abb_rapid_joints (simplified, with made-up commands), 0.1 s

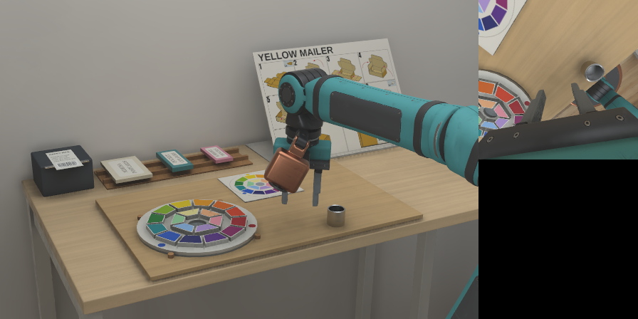R joints -29 -27 119 1 88 -138, 339 157 71, -1 1 -100, -23 -97 -1, 51. Camera -981 401 667, 93 -8 -36, -9 -100 0
MoveAbsJ [-29.0,-27.1,119.2,0.8,87.8,-137.9], v10, fine, tool0;
g_MoveTo 50.8;

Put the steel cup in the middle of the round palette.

MoveAbsJ [-19.9,-29.7,120.8,0.1,89.0,-145.9], v400, fine, tool0;
